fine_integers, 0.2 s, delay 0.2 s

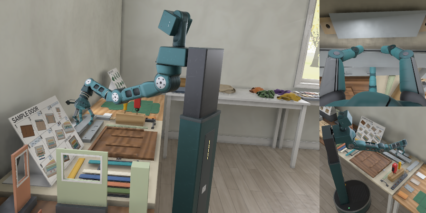R 659 30 841, 0 0 -100, 1 -100 0, 58, tips 0 -34 151, 28 16 152, -39 23 152. Base. Camera -612 1171 1379, 51 -83 -24, -84 -54 7
65897,2997,84089,-31409,-186,-61,5792,0,-3449,15149,2761,1594,15163,-3933,2270,15240,0,0,0

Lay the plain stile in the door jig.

65870,3008,84678,-31408,-184,-52,4319,0,-3082,15064,1922,1123,14882,-2701,1581,14983,5,0,4
